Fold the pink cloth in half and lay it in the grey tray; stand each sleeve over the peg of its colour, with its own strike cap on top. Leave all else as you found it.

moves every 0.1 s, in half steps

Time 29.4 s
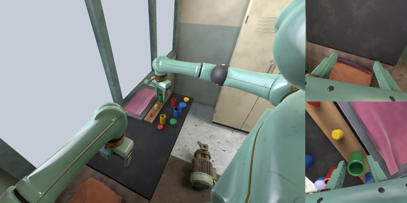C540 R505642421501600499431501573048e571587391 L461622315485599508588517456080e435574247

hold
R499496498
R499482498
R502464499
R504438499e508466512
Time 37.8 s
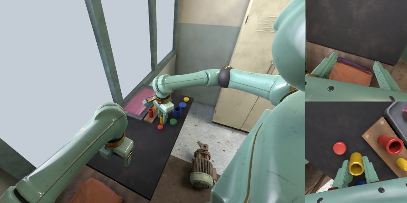C540 R505645380500600499445501584029e577590392 L461622315485599508588517456080e435574248

R498460509
R490442532
R479438560
R471456583
R470480594
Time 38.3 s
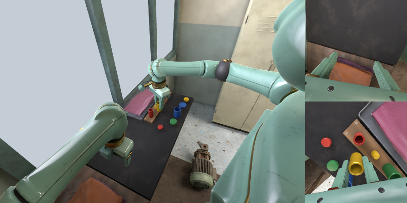C540 R501632395501600498445502584029e574582394 L461622315485599508588517456080e435574248

R475492580502500501500
R482496555
R491498527
hold
hold
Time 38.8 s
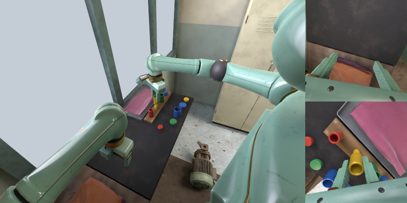C540 R497632405500600500445500583029e569581392 L461622315485599508588517456080e435574248

hold
R500514500
R500530500
R502540499
R502538499
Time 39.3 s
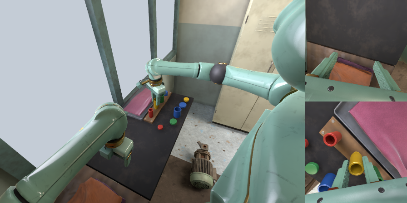C540 R498639405500600500445500584029e569584391 L461622315485599508588517456080e435574248

R502528499
R502516499500500500513
hold
R500500500
hold
R500496500
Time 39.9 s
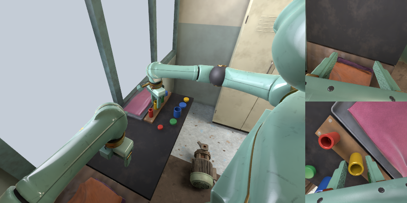C540 R498642405500600499445501584042e569587390 L461622315485599508588517456080e435574248

R502482499
R501464498
R501438498
R509422495500498500514
R534432486
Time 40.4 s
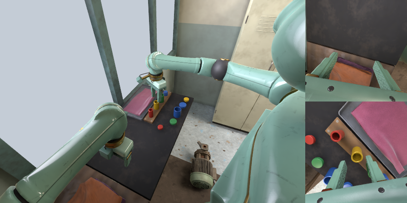C540 R499628405500600500444500583056e570581392 L461622315485599508588517456080e435574248

R559458475500500500500
R578496468
R583526464
R581542463
R576542466499500498500
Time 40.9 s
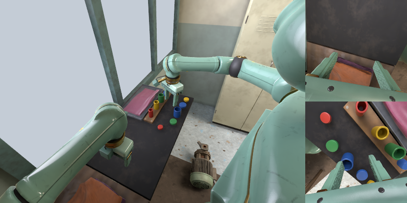C540 R519631396499600500445499583056e590581398 L461622315485599508588517456080e435574247

R561532472
R542522480
R520512490
R507504496
hold
hold
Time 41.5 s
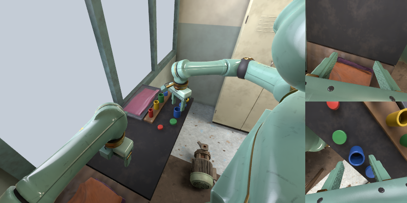C540 R526635393500600500445500583056e599583398 L461622315485599508588517456080e435574248

R500516500
R500532500
R500540500
R502540499
R500530500
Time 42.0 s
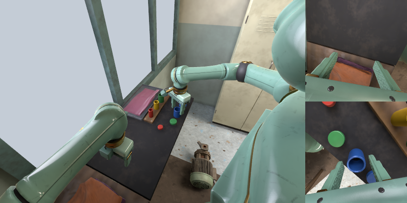C540 R526643393500600500445500583056e599588397 L461622315485599508588517456080e435574248

R500518500500502500500
hold
R502500499500500500500
hold
R500498500500500500478
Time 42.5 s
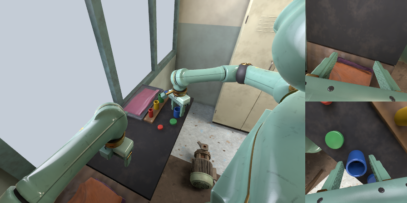C540 R526645393500600500445500584056e599589397 L461622315485599508588517456080e435574248

hold
hold
hold
R500490500
R501474502500500500495
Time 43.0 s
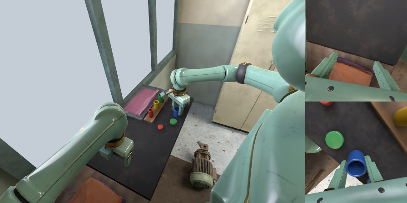C540 R526644393500600500445500584039e599589397 L461622315485599508588517456080e435574248

R496454516
R488438539
R481446564
R474468584
R471486597
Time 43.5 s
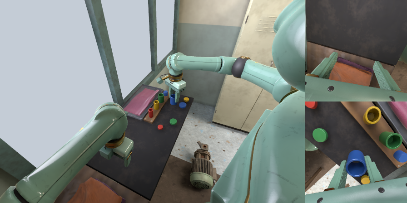C540 R521632409501600499445501584038e594582398 L461622315485599508588517456080e435574248

R469494602
R468496600
R469496598
R474496584
R482498561
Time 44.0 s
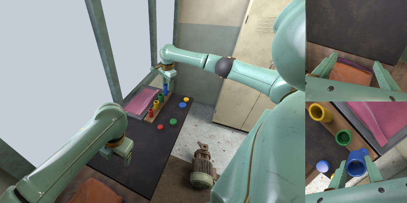C540 R514632433501600498445502584038e576580395 L461622315485599507588517456080e435574248

R489498536
R496498516
R501498504502500501500
hold
hold
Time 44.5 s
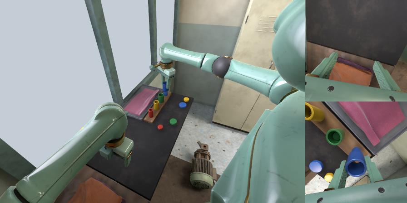C540 R513632436500600500445500584038e572578394 L461622315485599508588517456080e435574248

hold
R500514500
R500530500
R502540499
R502540499
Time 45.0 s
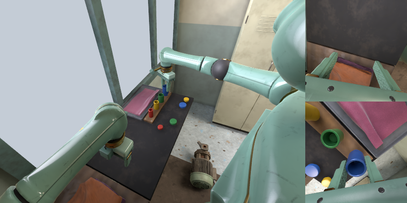C540 R513637437500600500445501584038e571581393 L461622315485599508588517456080e435574248

R500528500
R499516498500500500514
hold
R502500499
hold
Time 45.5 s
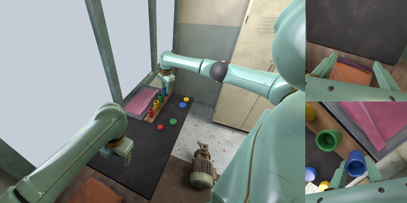C540 R513642436500600500445500584038e570583392 L461622315485599508588517456080e435574248

hold
hold
R500496500
R500480500
R501458498
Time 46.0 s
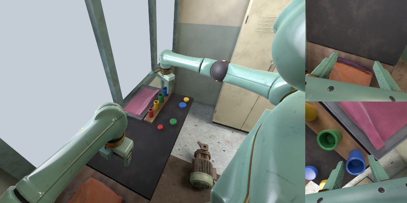C540 R513639437500600500445500584052e570582392 L461622315485599507588517456080e435574248

R505432496
R513418494500500500496
R539440483
R568478468
R587520461
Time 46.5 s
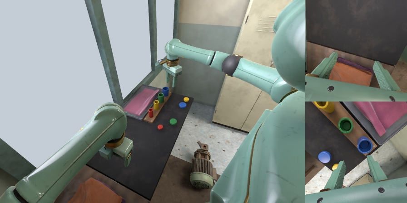C540 R521626433500600501445499584048e584579397 L461622315485599508588517456080e435574247

R589546460
R584554460
R579552463
R562542470
R542528480
